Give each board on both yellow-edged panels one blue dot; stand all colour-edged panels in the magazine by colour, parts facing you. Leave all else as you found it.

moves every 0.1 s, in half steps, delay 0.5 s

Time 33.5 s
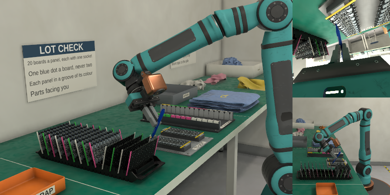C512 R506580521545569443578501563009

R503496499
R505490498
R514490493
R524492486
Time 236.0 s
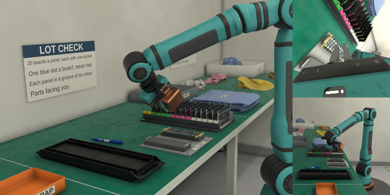C512 R518574553548572551563432537013

R508518501499498497500
R504504500
hold
hold
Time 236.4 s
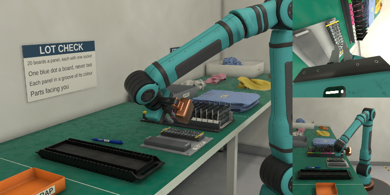C512 R521582536544560567535420549013

hold
hold
R509508513500500500531
R518518523
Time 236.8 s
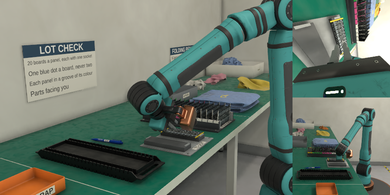C512 R522586536544559568532419550013

R524526535
R526528536
R523526532
R521522527
R518520523
R515516520
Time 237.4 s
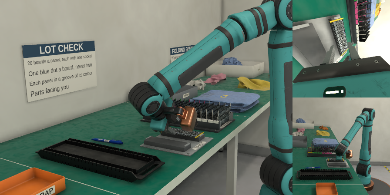C512 R523588539544559568532419549044

R511510514
hold
R503494503
R502488501
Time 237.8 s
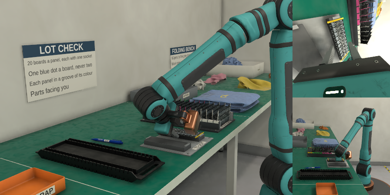C512 R527592544544559568532419550044

hold
R503490499
hold
hold
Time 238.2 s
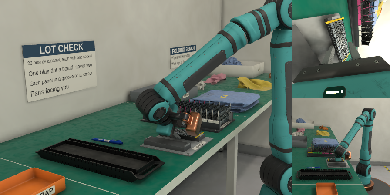C512 R528594546544559568532419550044

hold
hold
R502498501500500500460
R502498501500500500460
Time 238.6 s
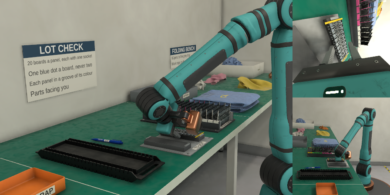C512 R528592546544559568532419550044

R502498501500500500460
R503498499502500501477
hold
hold
hold
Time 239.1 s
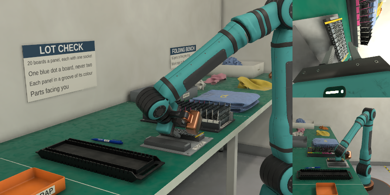C512 R528592546544559568532419550023

hold
R504484502497500501500
R504458502
R506422507
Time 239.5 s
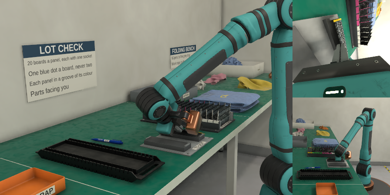C512 R528592546544558568532419549001

R505390509498504504500
R503378528498512510500
R497384556496524518500
R489406583494538528500
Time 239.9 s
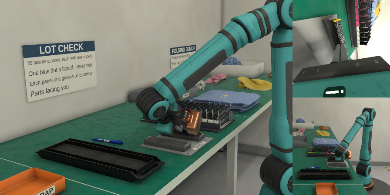C512 R528590546544558568532419549000

R482434604493552536500
R476456616492560542500
R473470624491564544500
R472474626491564544500
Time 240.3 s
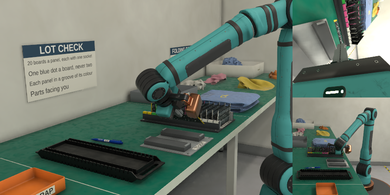C512 R528574550545561565537421549000

R469476627491564544500
R468478626492564547500
R468478626492564547500
R467476628492564547500
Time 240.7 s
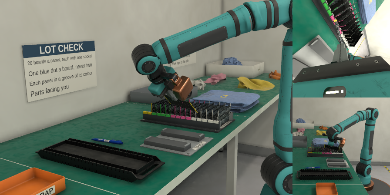C512 R524565566548573548565434537000

R465476627490564546500
R464474629490564546500
R462476628491564544500
R461476630493564545500
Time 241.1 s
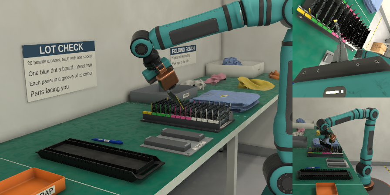C512 R519562586542587528588454512000

R462480628493562545500
R465504618493558541500
R472538597493548534500
R479566567496534524500
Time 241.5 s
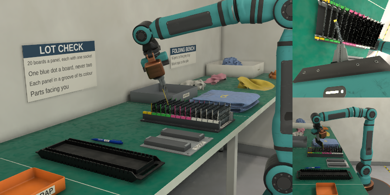C512 R514558606526596510595476482000

R487580538
R495566515
R501542503
R503518499501500503500
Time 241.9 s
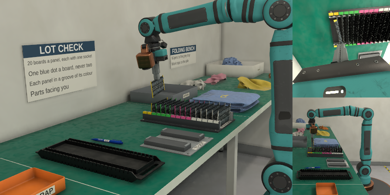C512 R508557625506600501588495453000

hold
hold
R500498500
hold
